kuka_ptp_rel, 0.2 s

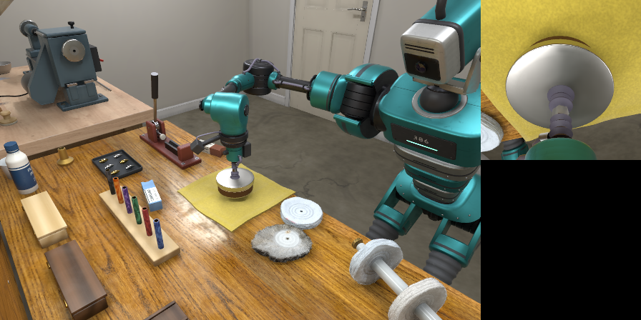R joints 138 74 -103 104 -85 90 -146, 411 -309 51, 0 0 -100, -8 -100 0, 0. Torso joints 304. Camera 853 246 508, -55 -67 -50, -76 64 -2

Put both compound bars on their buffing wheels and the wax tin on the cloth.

PTP_REL {A1 -0.92, A2 0.12, A3 -0.25, A4 0.11, A5 -0.53, A6 -1.04, A7 -0.03}
